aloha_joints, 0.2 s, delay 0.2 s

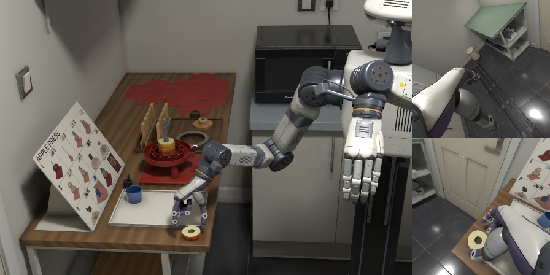R joints -19 21 43 120 25 -73 46, 378 -544 54, 37 19 -91, 45 -89 0, 45, tips 15 5 124, 15 88 126, 6 44 74, -10 40 66, -22 40 59. L joints 102 1 -69 68 59 -98 61, 621 -71 417, 0 0 -100, -100 0 0, 96, tips 15 12 123, 21 -106 124, 4 -106 125, -13 -107 122, -28 -104 102. Torso joints 719. Base. Camera 1675 -29 1059, -84 -29 -46, -31 95 -4
[1.788, 0.017, -1.206, 1.192, 1.038, -1.713, 1.056, 1.00, 0.015, 0.012, 0.123, 0.021, -0.106, 0.124, 0.004, -0.106, 0.125, -0.013, -0.107, 0.122, -0.028, -0.104, 0.102, -0.333, 0.371, 0.756, 2.091, 0.433, -1.268, 0.810, 0.47, 0.015, 0.005, 0.124, 0.015, 0.088, 0.126, 0.006, 0.044, 0.074, -0.010, 0.040, 0.066, -0.022, 0.040, 0.059, 0.719, 0.000, 0.000, 0.000]

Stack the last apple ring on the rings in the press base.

[1.788, 0.018, -1.206, 1.192, 1.038, -1.713, 1.056, 1.00, 0.015, 0.012, 0.123, 0.021, -0.106, 0.124, 0.004, -0.106, 0.125, -0.013, -0.107, 0.122, -0.028, -0.104, 0.102, -0.343, 0.331, 0.734, 2.028, 0.416, -1.177, 0.782, 0.48, 0.015, 0.005, 0.124, 0.015, 0.088, 0.126, 0.006, 0.044, 0.074, -0.010, 0.040, 0.065, -0.022, 0.040, 0.059, 0.719, 0.000, 0.000, 0.000]
